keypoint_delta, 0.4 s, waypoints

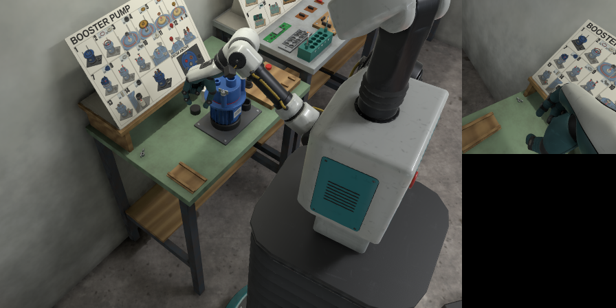R -97 894 921, -13 98 -17, -98 -10 17, 19, tips 15 24 124, 15 71 125, 7 44 74, -10 40 66, -21 39 59. Base. Camera 1898, 0 77 63, 100 0 0

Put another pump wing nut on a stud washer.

R445566492453482451452475474t500500500i501500500m500500500r500501499l501500500 B500500500
